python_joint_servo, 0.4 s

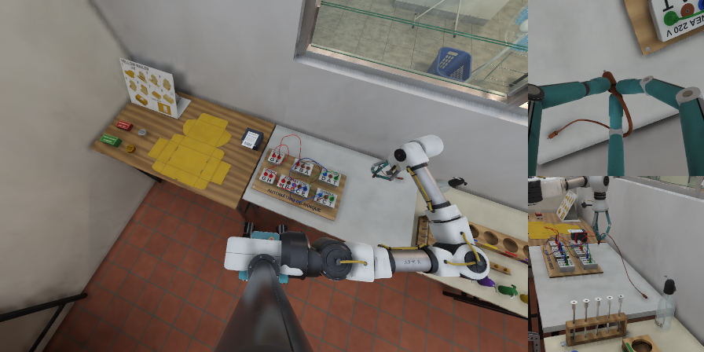R joints 99 91 -93 113 91 -91 3, 435 -548 242, 7 2 -100, 94 32 7, 6, tips 0 -14 200, 6 3 200, -6 4 200. Torso joints 412. Base. Camera 40 -8 1109, 36 3 -93, 8 -100 -1
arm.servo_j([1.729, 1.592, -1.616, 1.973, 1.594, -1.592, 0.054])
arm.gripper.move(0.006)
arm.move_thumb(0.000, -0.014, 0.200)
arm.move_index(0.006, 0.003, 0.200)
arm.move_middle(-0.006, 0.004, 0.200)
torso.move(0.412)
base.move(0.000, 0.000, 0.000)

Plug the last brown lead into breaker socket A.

arm.servo_j([1.684, 1.459, -1.596, 2.035, 1.587, -1.429, 0.077])
arm.gripper.move(0.000)
arm.move_thumb(0.000, -0.006, 0.198)
arm.move_index(0.003, -0.002, 0.198)
arm.move_middle(-0.003, -0.001, 0.198)
